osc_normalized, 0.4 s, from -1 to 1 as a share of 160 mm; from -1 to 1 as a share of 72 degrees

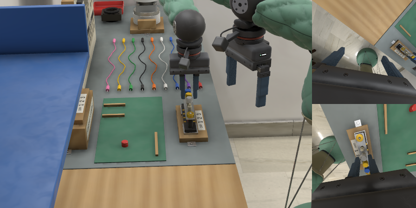R 609 -91 108, -1 0 -100, 92 -39 0, 24. L 631 225 265, 0 0 -100, 0 -100 0, 110. Camera 1232 1108 790, -35 -81 -47, -91 41 -2

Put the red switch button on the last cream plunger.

[0.362, 0.033, 0.064, 0.000, 0.000, 0.000, 0.51, -0.003, 0.002, 0.001, 0.000, 0.000, 0.000, -1.00]
